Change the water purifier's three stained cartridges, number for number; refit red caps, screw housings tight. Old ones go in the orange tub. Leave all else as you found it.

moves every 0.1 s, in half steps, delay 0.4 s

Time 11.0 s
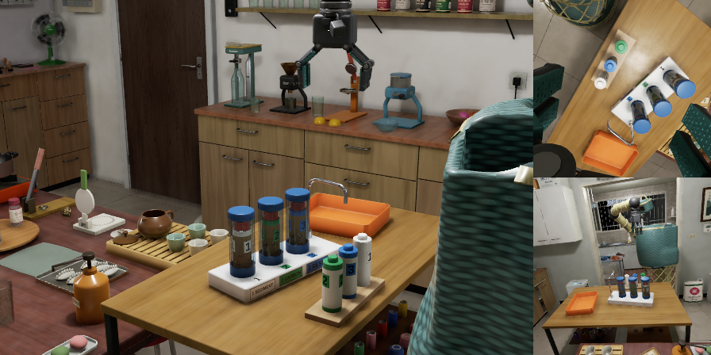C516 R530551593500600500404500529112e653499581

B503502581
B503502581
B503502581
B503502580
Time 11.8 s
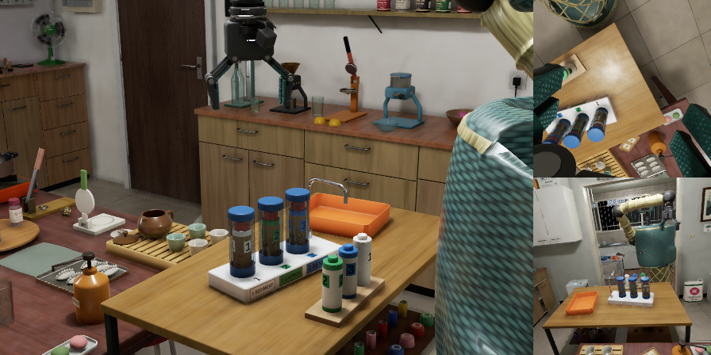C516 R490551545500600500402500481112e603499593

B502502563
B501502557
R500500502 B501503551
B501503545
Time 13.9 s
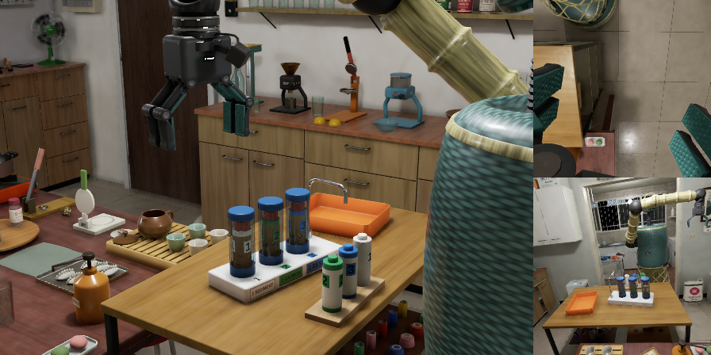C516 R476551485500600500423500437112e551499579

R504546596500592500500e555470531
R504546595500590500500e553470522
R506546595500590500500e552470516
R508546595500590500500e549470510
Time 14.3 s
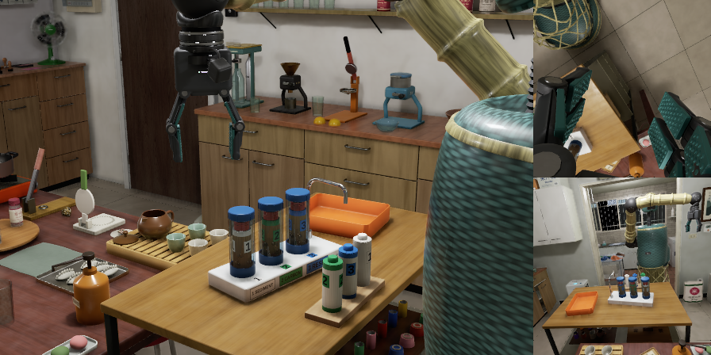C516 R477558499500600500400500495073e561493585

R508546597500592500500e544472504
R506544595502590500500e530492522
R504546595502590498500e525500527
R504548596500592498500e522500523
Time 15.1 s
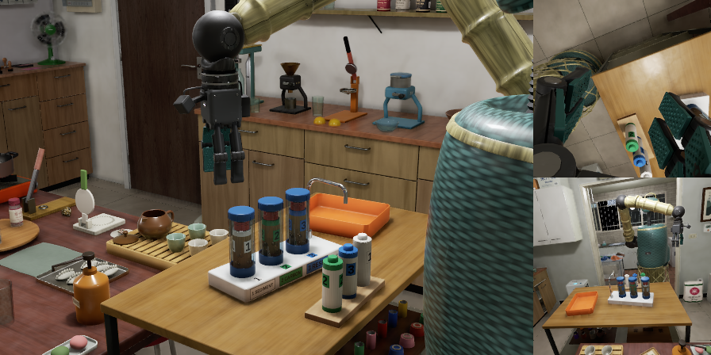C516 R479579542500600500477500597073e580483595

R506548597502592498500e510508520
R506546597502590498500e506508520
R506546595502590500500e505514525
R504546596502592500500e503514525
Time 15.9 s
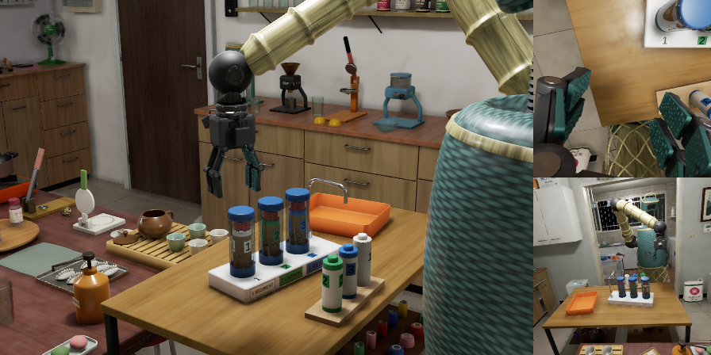C516 R482600584500600500592500539073e586487606

R504542586502592498500e496526532
R504532564502592498500e490512508
R502520541502584500500e483494480
R501506516502552500500e489488475
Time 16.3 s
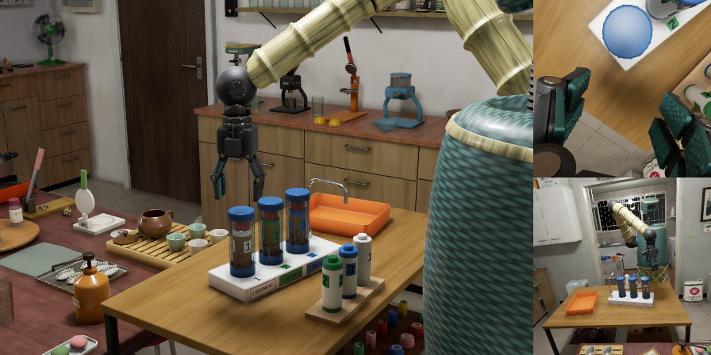C516 R483610606500600499596500471073e586491613

hold
hold
R500500502
R498502500
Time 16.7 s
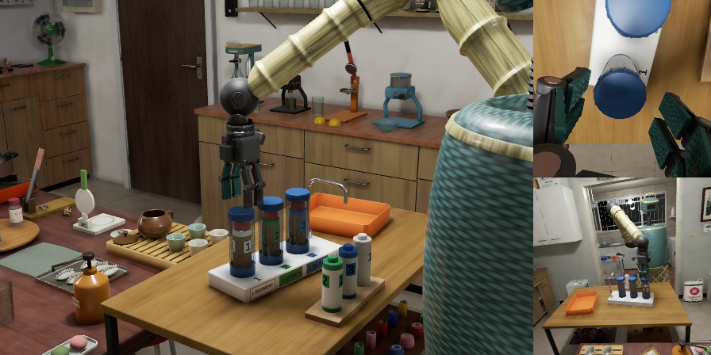C516 R484617621500600500556500417073e584494615

R497514493
R497530493500500502500
R498542498
R500546500
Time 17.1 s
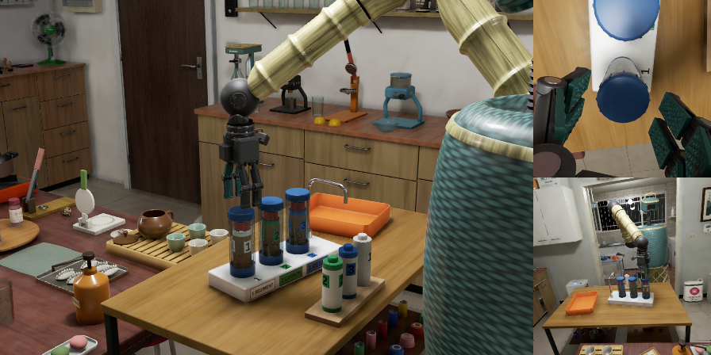C516 R484618621500600500549500413073e584493613

R500536498
R500522498
hold
R500502500
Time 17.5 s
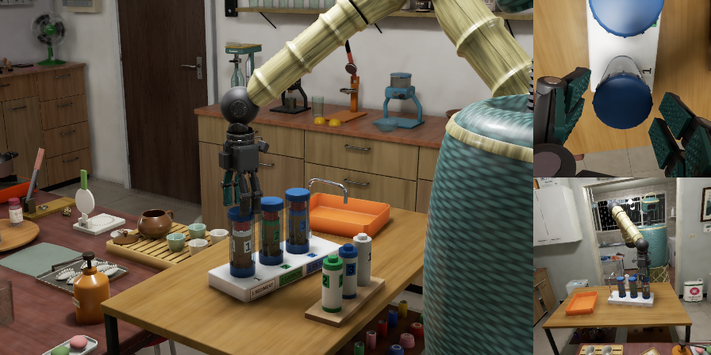C516 R483622620500600500549500413073e581496614

R500500500500500500460
R500500500500500500460
R500498500500500500460
R500500502500500500460
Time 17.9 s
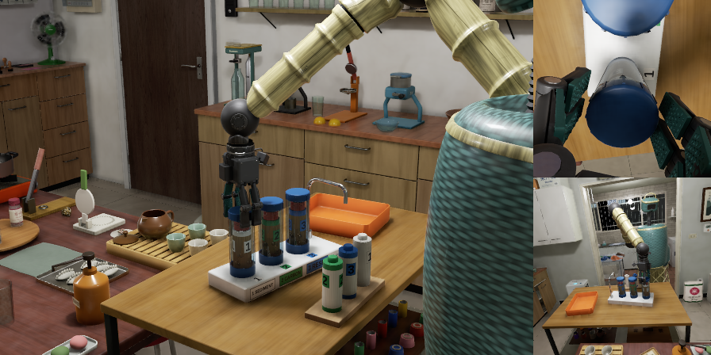C516 R483629620499600500550500413073e579498615

R498500502502500500490
R498500502502500500490
R498500502500500500490
hold
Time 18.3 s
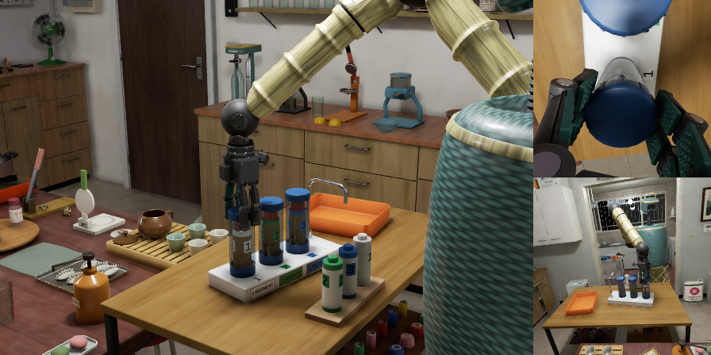C516 R484629620500600499550500413060e579498615

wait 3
R500500502500454500500
R500500502500408500500
R500500502500392502500
R500500500500390502500e529544563
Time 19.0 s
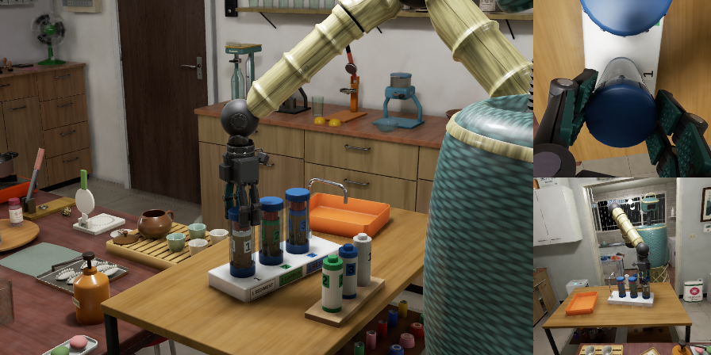C516 R484629620500600500550500413060e579498615

R500500500500390502500
R500500498498390502500
R502502498498392502500
R502502498498390502500e521546547
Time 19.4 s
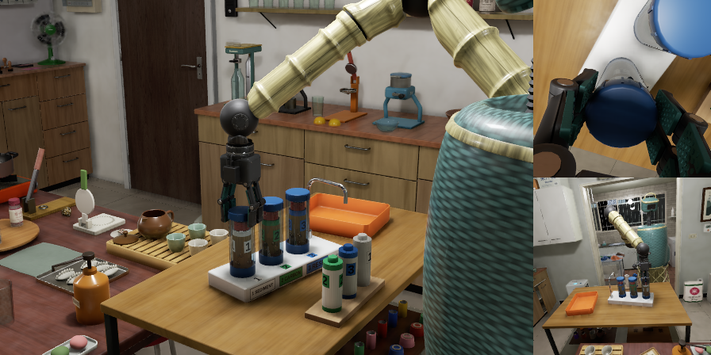C516 R483629620500600500592500460060e583504624

R504502499498390500500
R504502499498390500500
R504502499498390500500
R506502499498390500500
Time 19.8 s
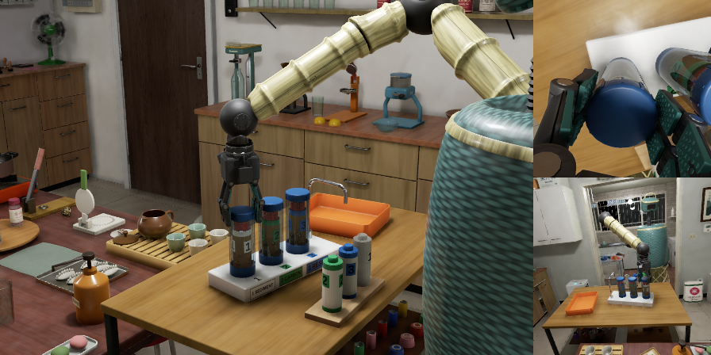C516 R483629620500600501592500540060e588514636

R506502499498392500500
R506502499498392498500
R506502501498394498500
R508502502498396498500
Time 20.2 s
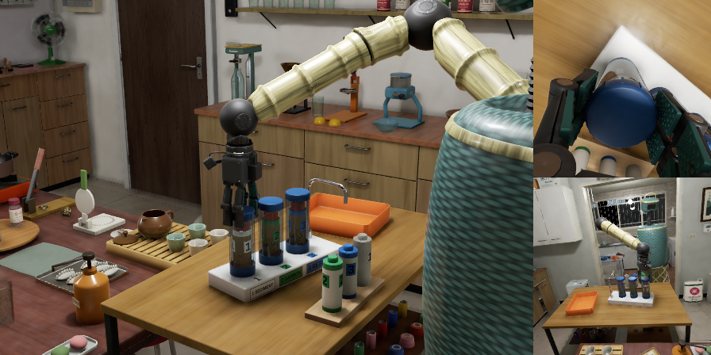C516 R483628620499600501533499595060e591523644

R508502502498396498500
R507504503498396498500
R507504503498394498500
R506504503498396498500
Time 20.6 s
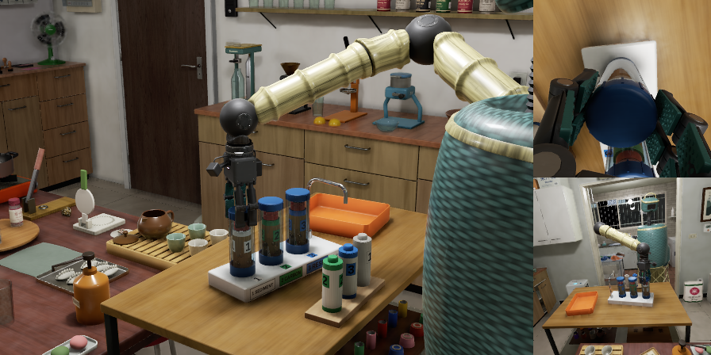C516 R483628620499600501454499589060e593532650

R506504503498398498500
R506504503498396498500
R505504505500396498500
R505504505500396498500
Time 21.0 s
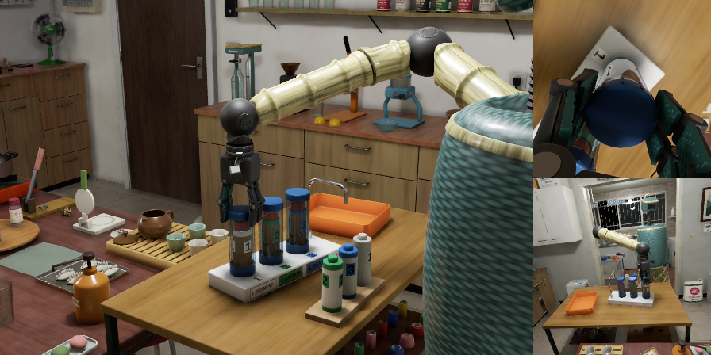C516 R483628620499600500405499530060e595540654

R503504505500396498500
R503504505500396498500
R503504505500398500500
R504504503500396500500
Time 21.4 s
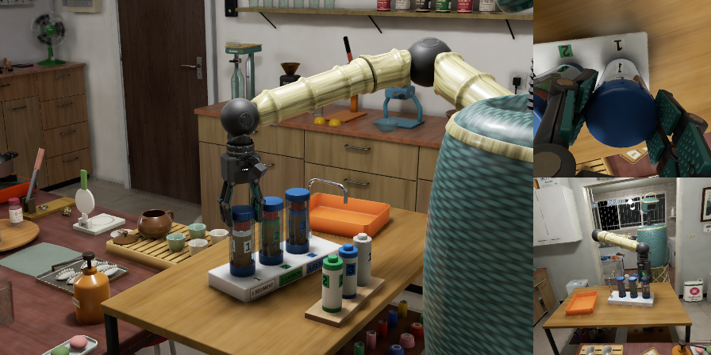C516 R483628620499600500411499454060e596546657

R504504503500412500500
R502504502500452500500
R502504502500486500500
hold
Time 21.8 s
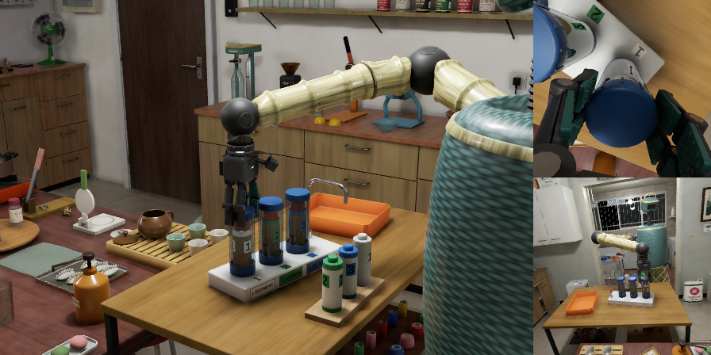C516 R484628620499600500460499408060e597552658

hold
R500500500
hold
hold
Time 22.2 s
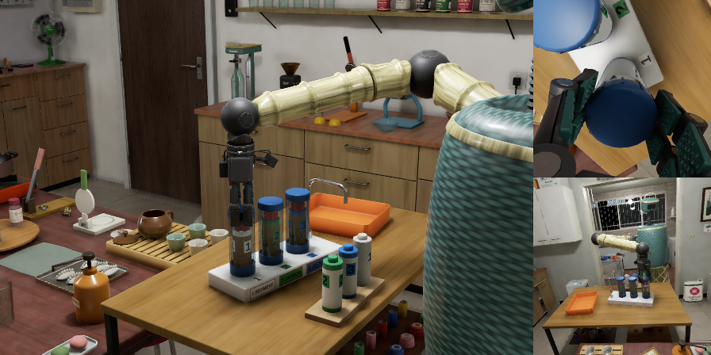C516 R484628620500600500500500400060e597554659

hold
R500500500500500500510
hold
R500500500
hold
R500500500500510500500
R500502500500546500500
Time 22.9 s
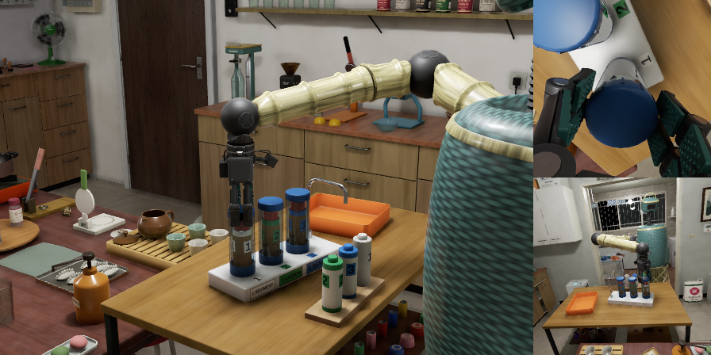C516 R484628620500600500500500400071e597554659

R502502500500582500500
R500500498500600498500
R500500498500604498500
R500500500500604500500
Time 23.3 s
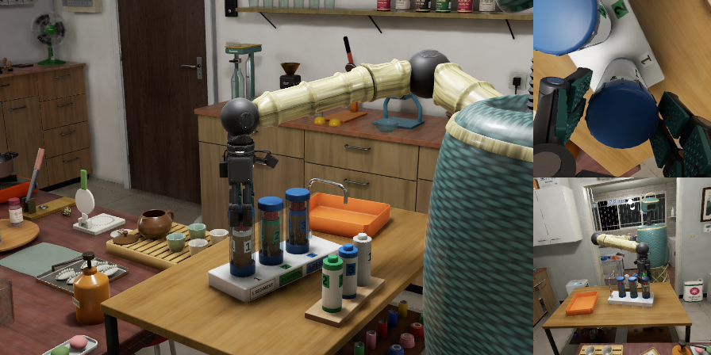C516 R484628620500600500492500400070e597554659

R500498500500604500500
R500498500500604500500
R500498500502606500500
R500498498500606500500
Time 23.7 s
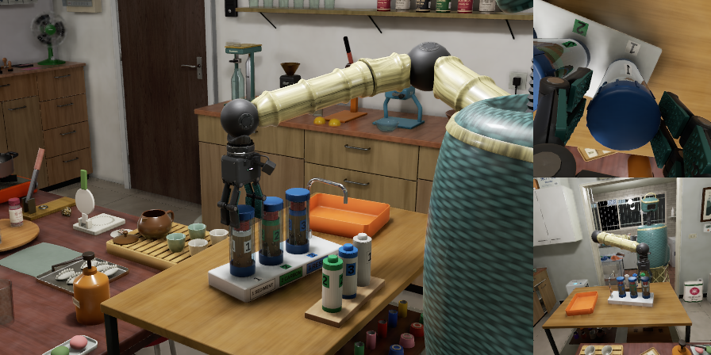C516 R484629620500600500433500425070e596549658

R500500498500604500500
R500500500500606500500
R500498500500604500500
R500498500500606500500
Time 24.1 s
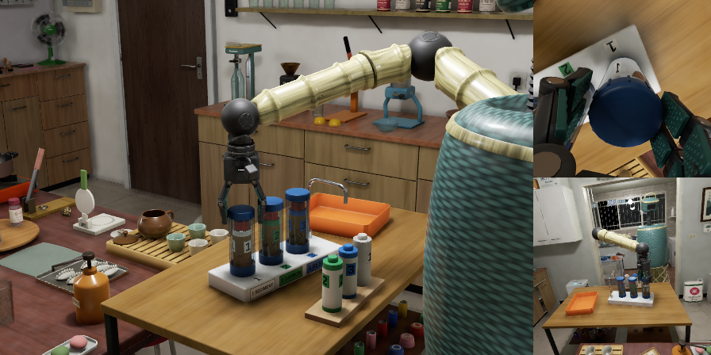C516 R484628620500600500400500505070e596543655

R500498498500604500500
R500498500500606498500
R498498500500604500500
R498498500500606500500
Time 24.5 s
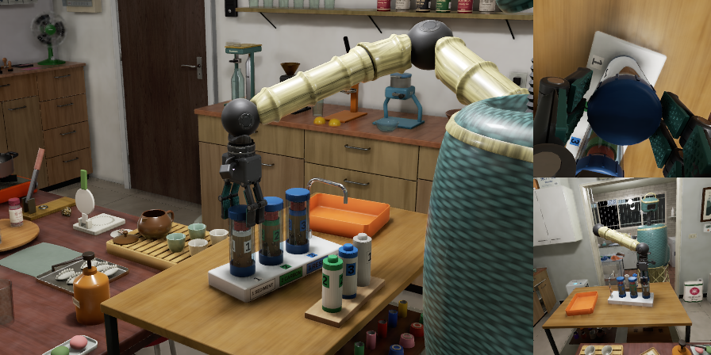C516 R484628620499600500434500575070e595536652

R500498500500606500500
R500500500500608500500
R500498500500608500500
R500498498500610500500
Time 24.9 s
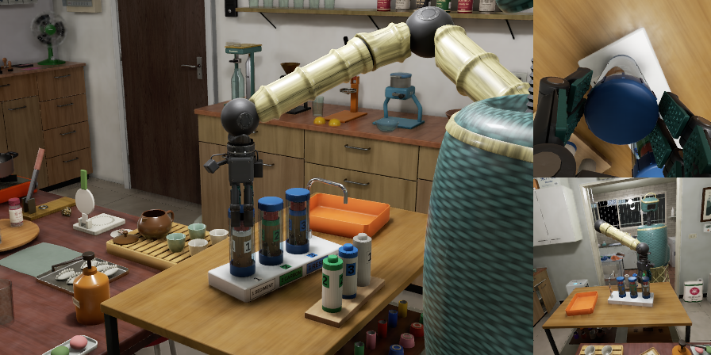C516 R484628620500600500498500600070e593528648

R500498498500610500500
R500498500500610498500
R500498500500610498500
R500498500500596500500
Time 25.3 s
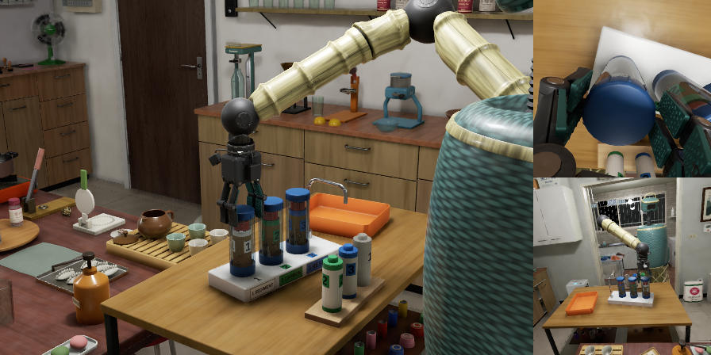C516 R484628620500600500572501569070e591519641

R500498500500554500500
R500500500500516500500
hold
R500500500500500500460
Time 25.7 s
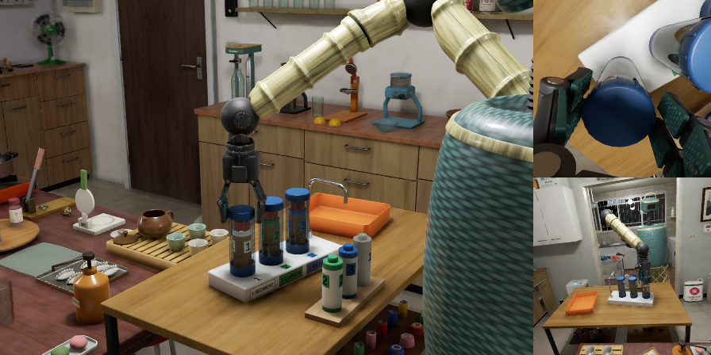C516 R484628620500600500599500484070e587509632

R500498498500500500460
R500498498500498500460
R502500498500498498490
R502500498500486500490
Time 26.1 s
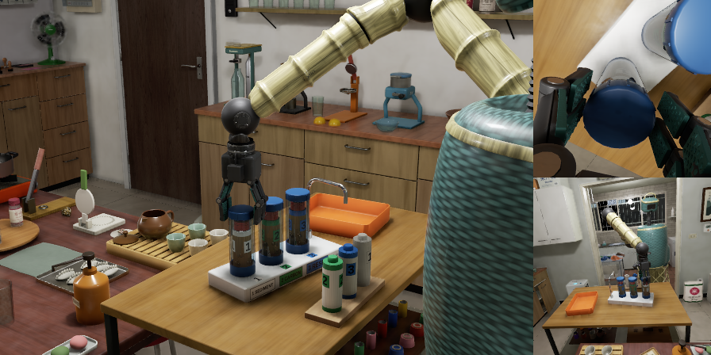C516 R484628621500600499595500469070e586506629

R503500496500444500490
R503500496500406500500
R505500497500392500500
R505500497498390500500
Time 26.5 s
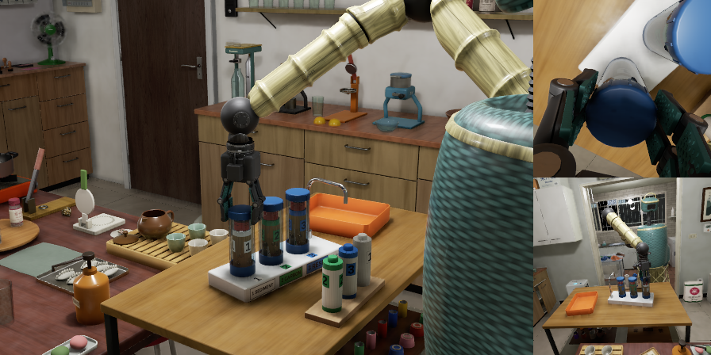C516 R483628621499600500595501470060e585506629

R507500497498388500500
R507500497498386500500
R509500498498388498500
R509500498498390498500e512542531
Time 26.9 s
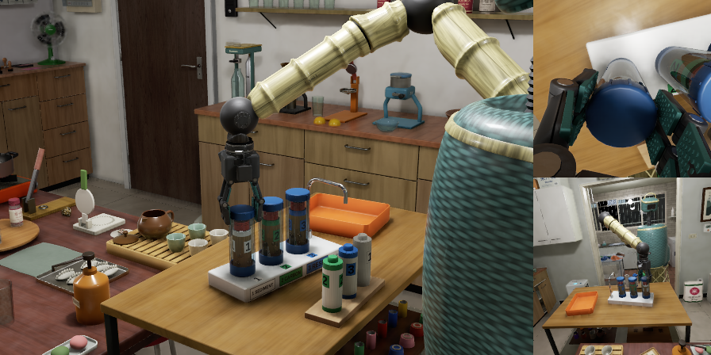C516 R483628621499600501593500536060e589513636

R508500500498392498500e511540527
R508500500498394498500
R510500500498392498500
R510500502500392498500
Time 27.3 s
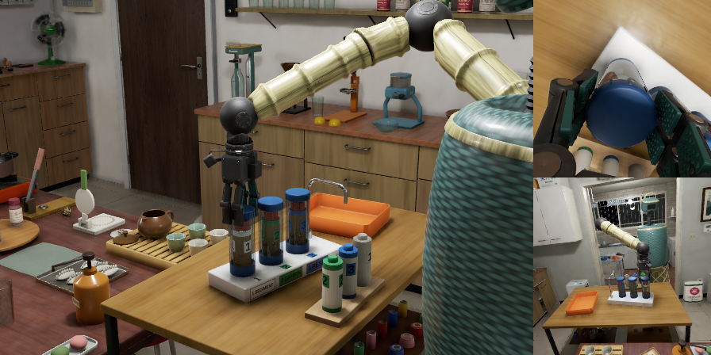C516 R483628620499600501534500594060e592524645

R510500502500394498500
R509500504500394498500
R509500504500394498500
R507500505500394500500
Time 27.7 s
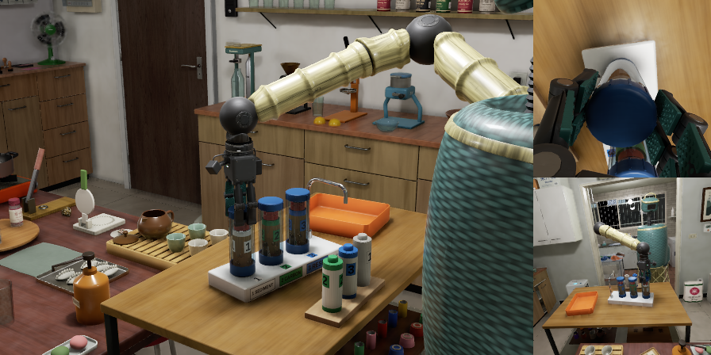C516 R483627620499600500457499590060e594532650

R507500505500394500500
R507500505500394500500
R505500505500392500500
R505500505500392500500
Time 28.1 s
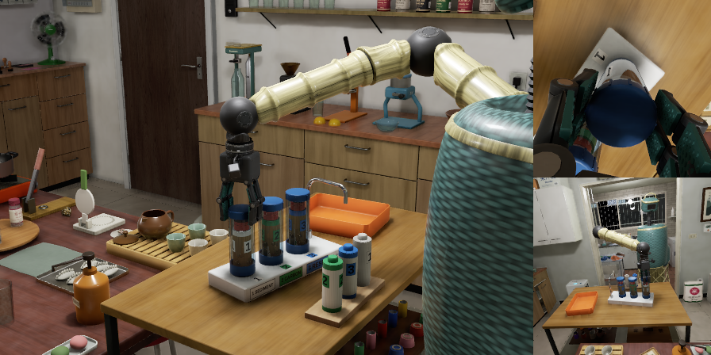C516 R483627620499600500405499532060e595540654

R505500505500392500500
R503500505500394500500
R503500505500396500500
R501500504500396500500
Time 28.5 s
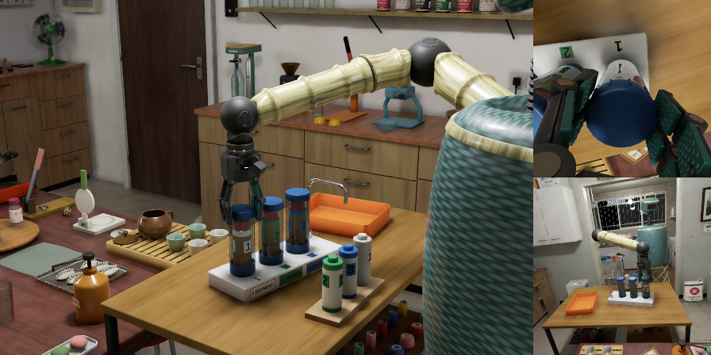C516 R483627620500600500411500454060e596546657

R502500502500414502500
R502500502500454502500
R502500502500486500500
hold
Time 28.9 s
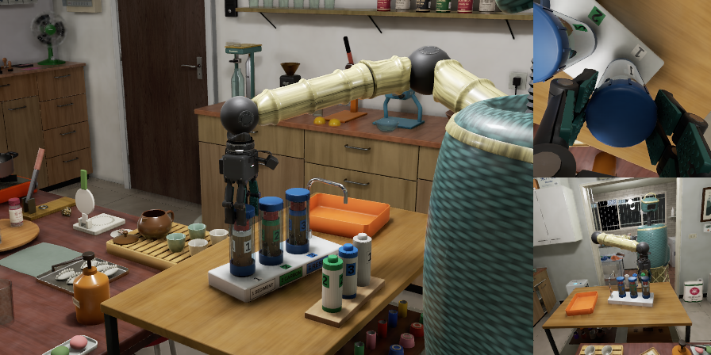C516 R484627620500600500470500405060e597551658

hold
R502500500500500500510
hold
hold
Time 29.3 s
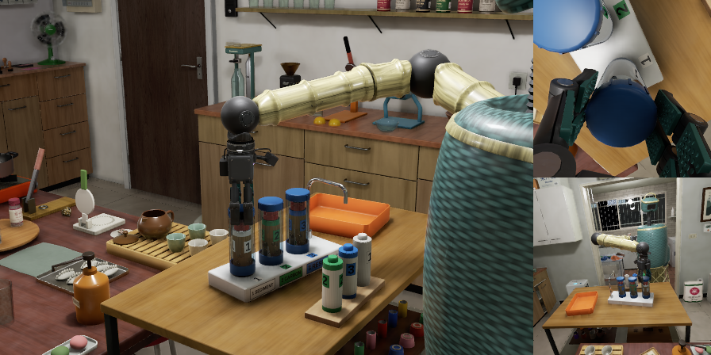C516 R484627620500600500500500400060e597554659

hold
R498500500500516500500
R498500500500554500500
R500500500500586500500
R500498498500602500500
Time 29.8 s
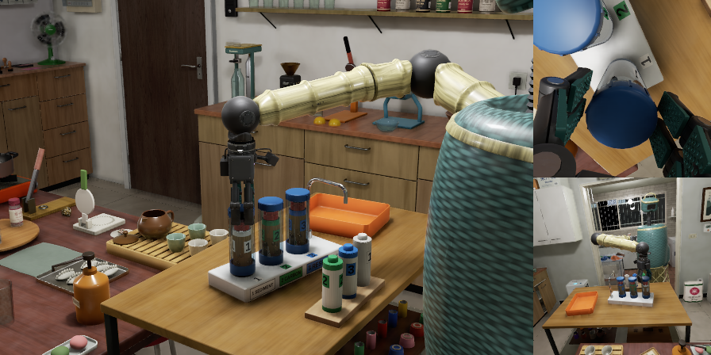C516 R484627620500600500500500400070e597554659

R500500498500606500500
R500500500500604498500
R500498500500606500500
R498500500500604500500
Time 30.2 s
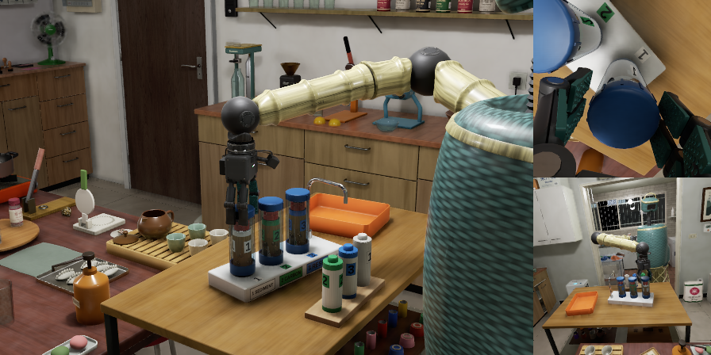C516 R484627621499600500464500407070e597551658

R500498500500604500500e496478491
R500500498500604500500
R500500498500604500500
R500498500500604500500
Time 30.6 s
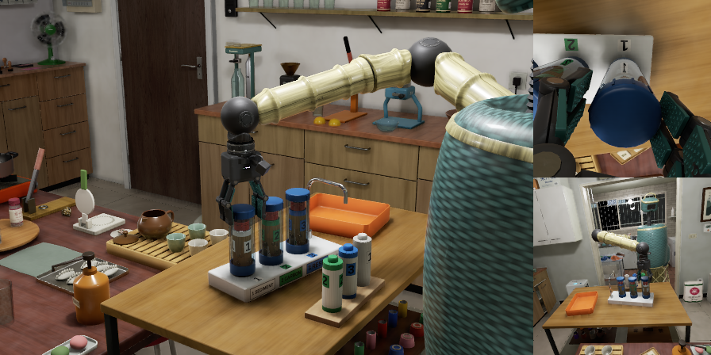C516 R484627620500600500412500452070e596545656

R500498500500604500500
R498498500500604500500
R500500500500604500500
R500500500500604500500
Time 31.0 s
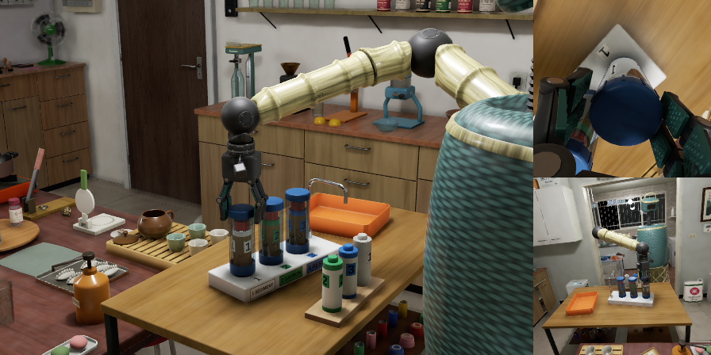C516 R484627620500600500408500539070e596540654

R500500498500604500500
R500498498500604500500
R500498500500604498500
R500498500500604498500
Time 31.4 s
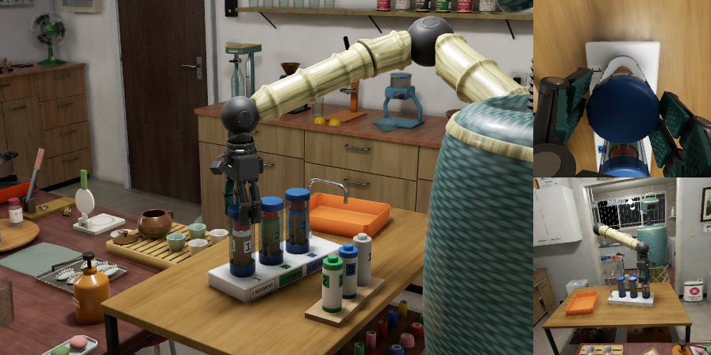C516 R484627620499600500463500593070e594532650

R498498500500606500500
R500500498500608500500
R500500498500610500500
R500498500502612500500
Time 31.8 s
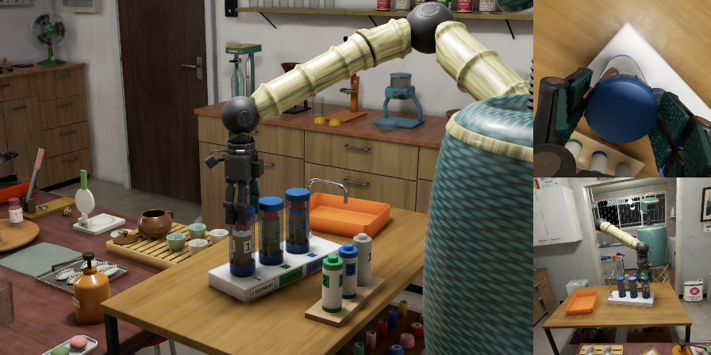C516 R484627620500600500541500591070e592524645

R498498500502610498500
R498498500500592500500
R500500500500550500500
R502500500
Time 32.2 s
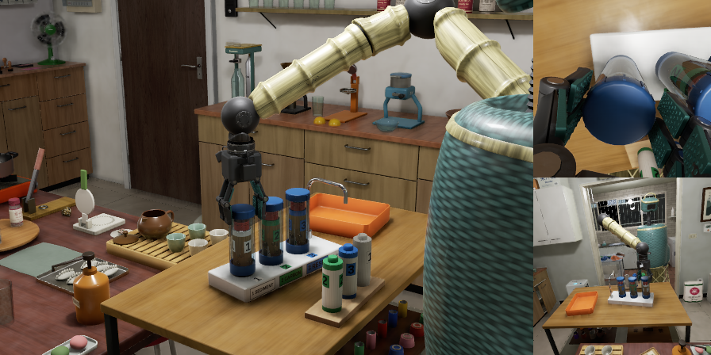C516 R484627620500600499595501532070e590515638

hold
R500498500500500500460
R498500498500500500460
R500500498500500500460
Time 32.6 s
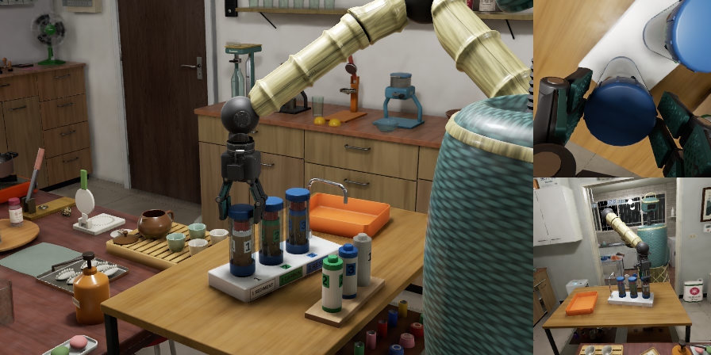C516 R484627620500600500595500469070e586507630

R504502499500498500490
R504502499500482500490
R505502497500440500490
R505502497500404500500
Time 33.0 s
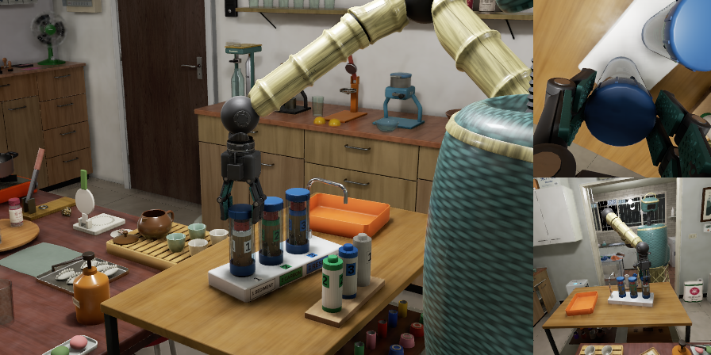C516 R483627620499600500595501469060e586507630

R505502497498390500500e518546544
R505502497498388500500
R507502497498388498500
R506502499498388498500
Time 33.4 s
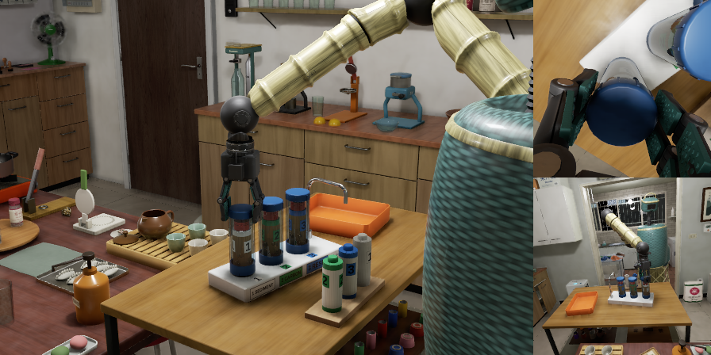C516 R483627620499600500599501488060e587510633

R506502499498390498500
R506502499498394498500
R508502500498394498500
R508502500500394498500
